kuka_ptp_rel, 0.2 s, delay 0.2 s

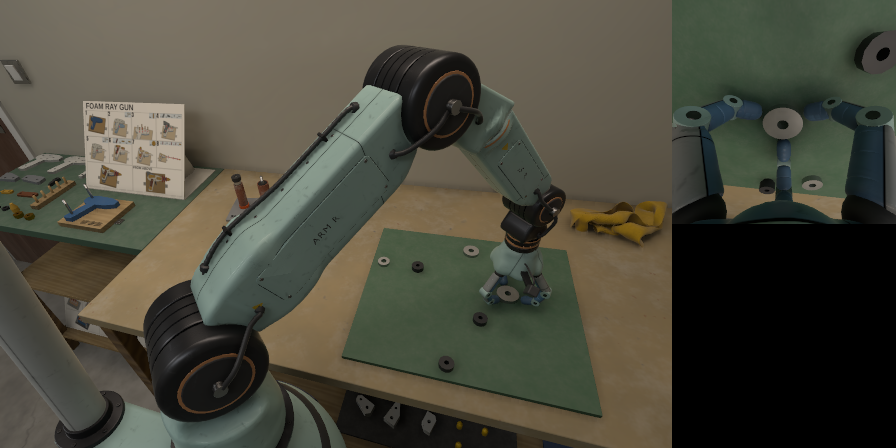R joints 42 47 89 6 40 -119, 402 -384 10, 0 -1 -100, 30 95 -1, 51, tips 0 -35 134, 28 16 134, -29 16 134. Torso joints 300. Base. Camera -204 -253 664, 73 29 -62, 30 -95 -9

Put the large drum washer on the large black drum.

PTP_REL {A1 -0.01, A2 0.39, A3 -0.19, A4 0.04, A5 -0.19, A6 -0.03}
GRIP(31.0)
SET_thumb({thumb_x 0.0, thumb_y 6.3, thumb_z -2.7})
SET_index({index_x -8.9, index_y -5.6, index_z -5.0})
SET_middle({middle_x 8.6, middle_y -5.3, middle_z -5.0})
